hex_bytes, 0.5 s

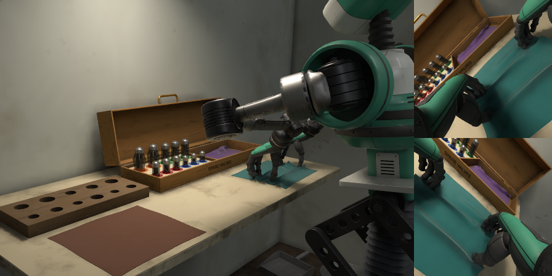R 321 414 1481, -1 100 -1, -87 0 48, 61, tips 15 8 124, 21 84 126, 5 84 125, -12 87 121, -27 88 110. L 208 414 1324, 0 100 1, 68 0 -74, 42, tips 15 -18 124, 21 -73 125, 4 -77 125, -12 -73 122, -28 -75 109. Base. Camera 1209, 0 21 98, 100 -2 0

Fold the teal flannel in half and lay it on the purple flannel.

8008008008008008003768017FA7FE7FC80A7F87F782F80480080080080580F7FF8008008008008008009927F781180A8008138048018268038008278007FE833800800800800
